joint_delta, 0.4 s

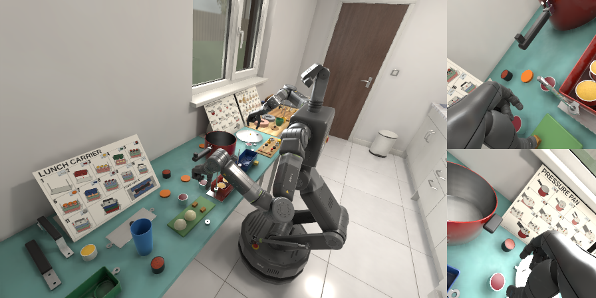R joints 102 44 -91 139 -120 91 -86, 379 -116 193, 1 1 -100, 100 0 1, 32, tips 15 14 125, 15 79 125, 6 44 74, -10 40 66, -21 40 59. L joints -18 51 50 115 75 -87 -26, 324 503 123, 2 6 -100, -94 35 0, 31, tips 15 -14 124, 15 -79 125, 7 -43 74, -10 -40 66, -22 -39 59. Torso joints 259. Base. Camera -116 1100 764, 43 -74 -51, -83 -55 9

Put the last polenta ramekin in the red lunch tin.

R500495500497501502501499t500500500i500499500m500500500r500500500l500500500 L501501497495500502497501t500500500i500500500m500500500l500500500 B507519501
